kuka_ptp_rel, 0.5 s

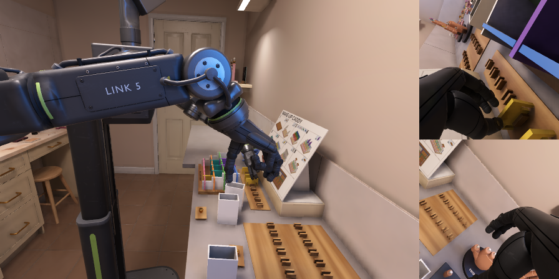R joints 106 127 -97 131 84 -64 4, 302 -470 322, 0 0 -100, 100 0 0, 65, tips 13 1 105, 20 78 106, 5 78 105, -8 34 56, -18 33 50. L joints 53 19 -78 61 100 -42 -89, 554 -3 57, 32 -14 -94, 22 97 -7, 13, tips 12 -26 104, 20 -52 105, 5 -52 105, -8 -34 56, -18 -33 50. Torso joints 934. Base. Camera 146 -783 497, 23 93 -30, 97 -22 4

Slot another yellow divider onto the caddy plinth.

R: GRIP(65.0)
L: PTP_REL {A1 -1.64, A2 -1.44, A3 1.63, A4 -3.89, A5 1.91, A6 -1.19, A7 -6.15}
L: GRIP(11.9)
L: SET_thumb({thumb_x 0.1, thumb_y -1.9, thumb_z 0.0})
L: SET_index({index_x 0.0, index_y 1.7, index_z -0.2})
L: SET_middle({middle_x 0.7, middle_y 0.9, middle_z 0.0})
